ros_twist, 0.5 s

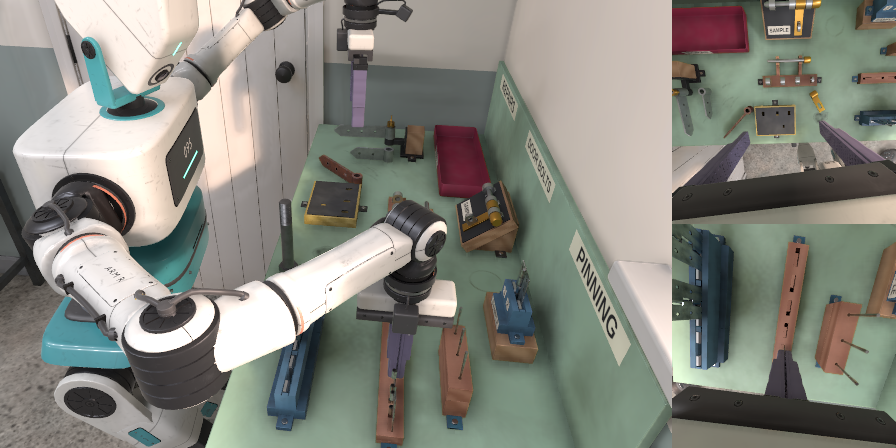R 501 -284 930, 0 0 -100, 99 -11 0, 1. L 449 231 1134, 0 0 -100, 0 -100 0, 128. Base. Camera 401 -770 1545, 1 81 -58, 100 0 2

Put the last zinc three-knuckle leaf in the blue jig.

right_twist: {linear: {x: -0.009, y: 0.002, z: 0.040}, angular: {x: 0.00, y: 0.00, z: 0.00}}
right_gripper: {position: 0.000}
left_twist: {linear: {x: 0.000, y: 0.000, z: 0.000}, angular: {x: 0.00, y: 0.00, z: 0.00}}
left_gripper: {position: 0.128}
cmd_vel: {linear: {x: 0.000, y: 0.000}, angular: {z: 0.000}}
